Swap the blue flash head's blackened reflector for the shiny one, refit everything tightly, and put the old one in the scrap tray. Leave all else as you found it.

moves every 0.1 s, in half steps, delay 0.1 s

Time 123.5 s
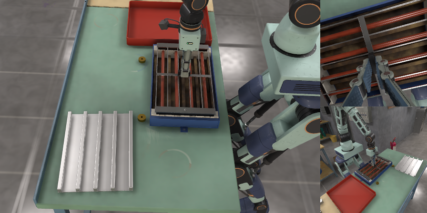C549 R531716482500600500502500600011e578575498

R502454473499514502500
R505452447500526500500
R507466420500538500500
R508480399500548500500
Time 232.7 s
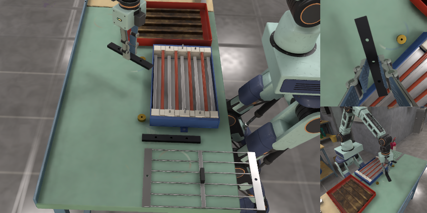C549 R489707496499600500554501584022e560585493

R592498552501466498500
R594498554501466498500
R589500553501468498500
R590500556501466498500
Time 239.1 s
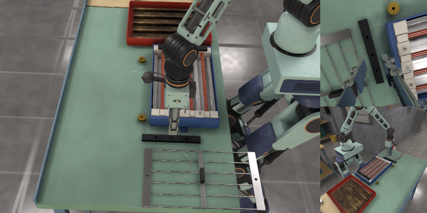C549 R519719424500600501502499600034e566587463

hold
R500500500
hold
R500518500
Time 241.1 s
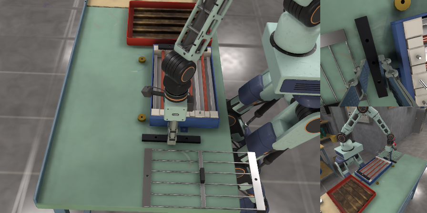C549 R518730424500600500502500600022e561592459

R503424507
R508408514
R519414533
R530434554
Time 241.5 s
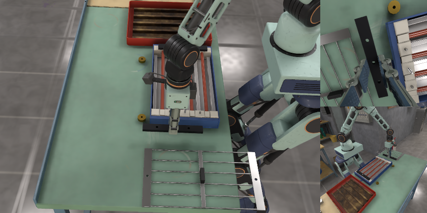C549 R520713426499600500502500600022e571582467

R540470572
R541506577
R529528556
R515532526
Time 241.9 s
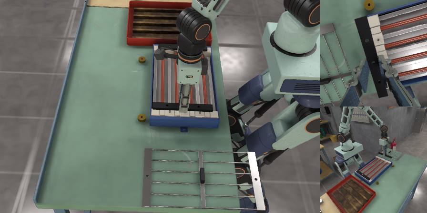C549 R528709441500600499502501600022e578576475

R505524508
hold
hold
hold
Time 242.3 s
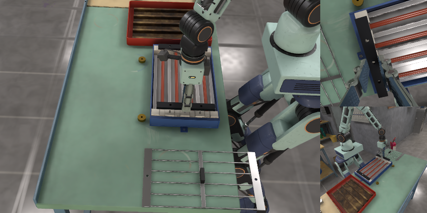C549 R529713443500600500502500600022e577577474

R500500500
R500502500
R500504500
R500506500
R500508500
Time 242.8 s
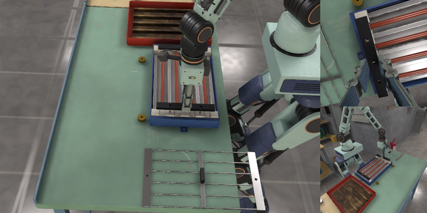C549 R529714443500600500502500600022e576577474

R500510500
R500508500
R500508500
R500508500
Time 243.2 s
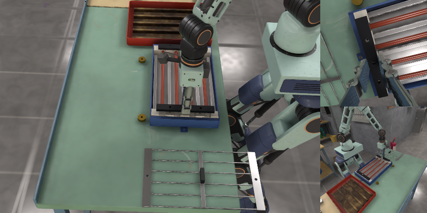C549 R529716443500600500502500600022e575578473

R500510500
R500510500
R500508500
R500508500
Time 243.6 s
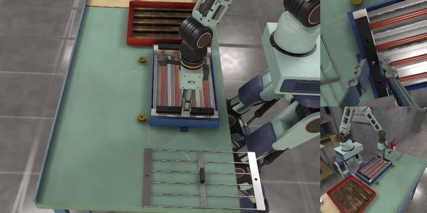C549 R529719443500600500502500600022e573579472

R500508500
R500508500
hold
R500504500
hold
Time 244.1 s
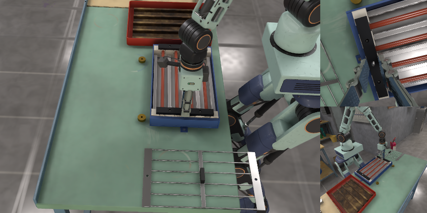C549 R529720443500600500502500600022e573579472

hold
R500500500
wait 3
R500500500500500500512
hold
hold
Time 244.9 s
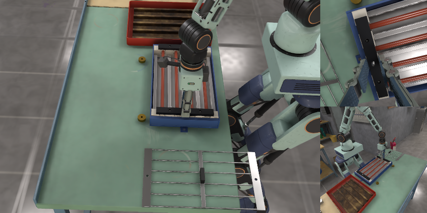C549 R529720443500600500502500600034e573579472

hold
R500492500
R500472500
R501458491500508500500
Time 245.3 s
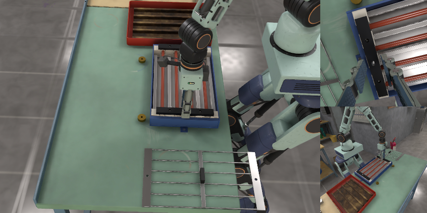C549 R529717443500600500502500600034e575578473

R506462471500526500500
R511474444500548500493
R518486415501570498500
R521494398501586498500
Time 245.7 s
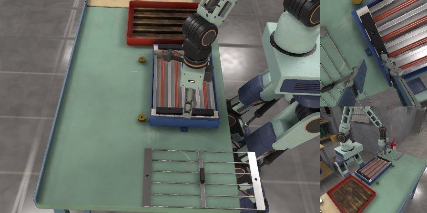C549 R531711431500600500535500594034e579577468

R523498392500592500500
R524500390499594502500
R523502392500594500500
R522510393498594499500
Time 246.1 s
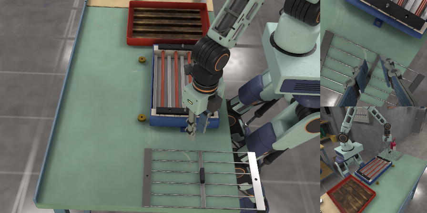C549 R536710408500600501587499549027e583582452

R520520404497584501500
R516530421499570502500
R510536450500544500500
R504532479500520500500
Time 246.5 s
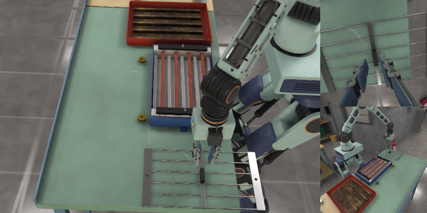C549 R539716391500600501600500501027e585590438

R501518494
hold
R500500500497500501500
hold
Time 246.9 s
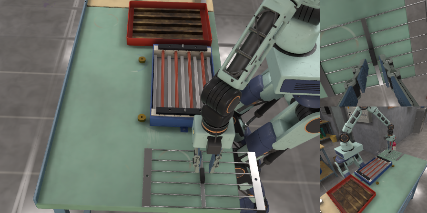C549 R539719390500600500600500498027e585591437

hold
R500524500
R499548502
R499552502
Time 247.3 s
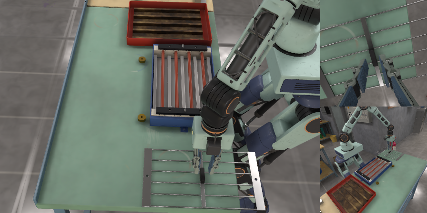C549 R539724390500600500600500498027e584593435

R500538500
R500520500
R500508500
hold
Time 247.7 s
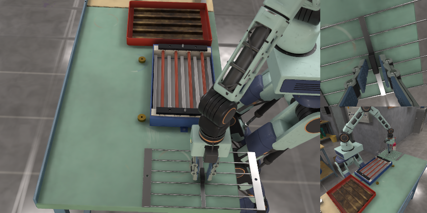C549 R539729390500600500600500498027e582596433

R500500500500500500473
hold
hold
hold
hold
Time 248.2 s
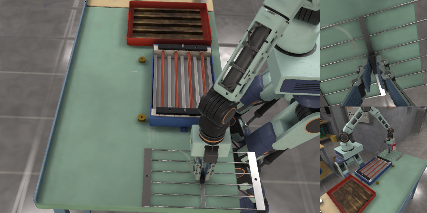C549 R539729390500600500600500498011e582596433

hold
hold
hold
R500480500
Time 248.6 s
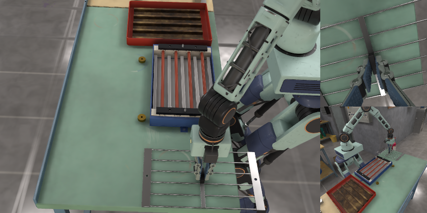C549 R539729390500600500600500498011e582596433

R499456502500498500500
R499426509500494500500
R498408522500490500500
R494414548500478500500
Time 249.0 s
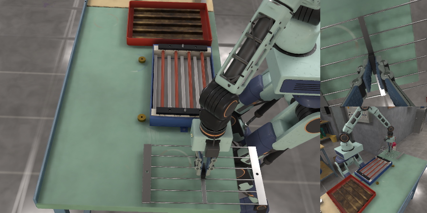C549 R539718391500600500600500501011e586589440

R491432572500464500500
R490458592500456500500
R491478602500454500500
R488492606500452500500
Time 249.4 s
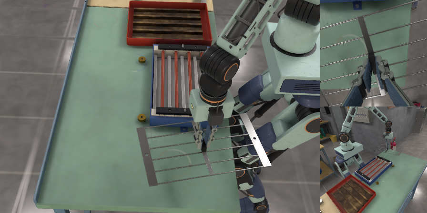C549 R537706408500600499596500529011e587579455

R489494601503450499500
R490498604503450499500
R490498604502452501500
R488496603500452500500
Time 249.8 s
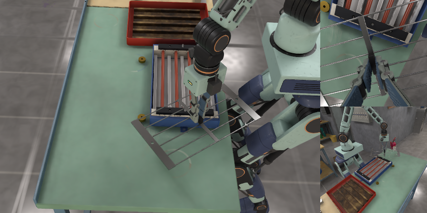C549 R535706430500600499578500563011e587574468

R490496604503450499500
R488498603503450499500
R488498606502450501500
R488498606502452501500
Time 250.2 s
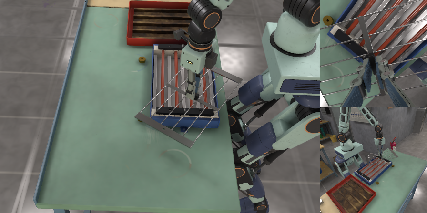C549 R533706453500600499548501588011e588571478

R489500601502452501500
R489506597503452499500
R491514591503456499500
R492520566502470501500
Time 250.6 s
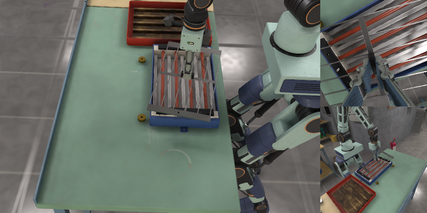C549 R531707475500600499513501599011e586571486

R495522535502484501500
R499514513
hold
R501496498500500500500
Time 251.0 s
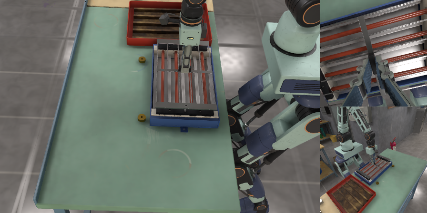C549 R530712482500600500502500600011e583572487

hold
R500498500
R499500502
R499502502
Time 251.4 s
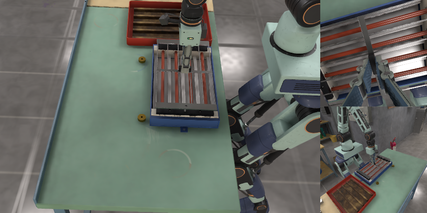C549 R530712482500600500502500600011e583572487

R500504500
R500506500
R500508500
R500508500
